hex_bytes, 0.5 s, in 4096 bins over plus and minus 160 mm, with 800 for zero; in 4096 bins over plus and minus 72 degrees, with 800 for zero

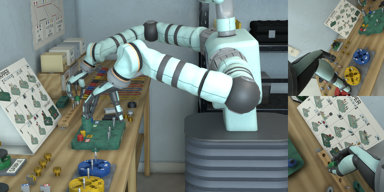R -282 506 1907, 6 100 3, -99 6 -15, 15, tips 12 26 105, 20 53 105, 5 54 106. L -113 392 1262, 0 100 0, 91 0 -41, 81, tips 13 10 103, 18 -89 104, 3 -90 105. Base. Camera 617, 0 26 97, 100 1 0

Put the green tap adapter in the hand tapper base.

D566B97778597E96C9FEC800800800800800800800800800800800800800800800000800800800800800800800800800800800800
